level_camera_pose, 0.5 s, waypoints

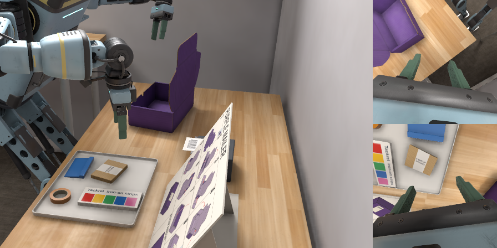R -160 527 1023, 0 100 1, -28 0 96, 89. L -96 439 1658, -13 90 -41, -50 30 82, 60. Base. Camera 656, 2 45 89, 100 -4 0
R460632506500600501472500596089 L476610665487590459450530582060 B500500500

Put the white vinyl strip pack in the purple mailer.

R460636464500600500510500599089 L476610664487590459451530582060
